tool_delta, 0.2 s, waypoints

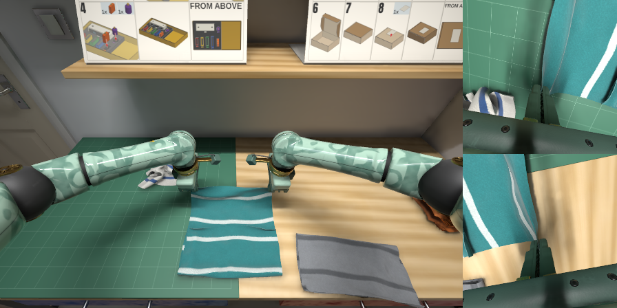R 134 529 403, -4 98 17, -1 -17 99, 2. L -122 530 406, 4 99 17, -2 17 -99, 2. Base. Head 0 43. Camera 1369, 0 68 73, 100 0 0

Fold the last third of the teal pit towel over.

R502479483493501500501 L500521483507501500501 B500500500 E500500
